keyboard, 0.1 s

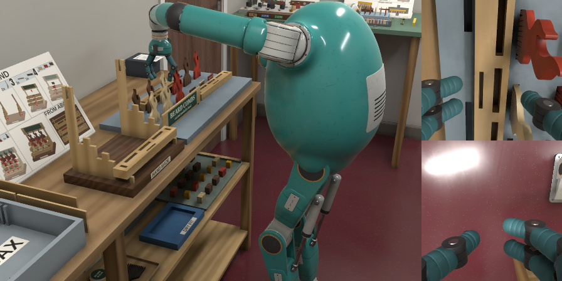R 537 1096 1979, 1 100 2, -54 2 -84, 21, tips 0 -20 146, 12 18 146, -12 18 146. L -191 627 1889, -1 100 0, 92 1 -39, 53, tips 0 36 145, 12 -35 147, -12 -35 146. Base. Camera 1586, 0 43 90, 100 1 0

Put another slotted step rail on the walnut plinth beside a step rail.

L> f5
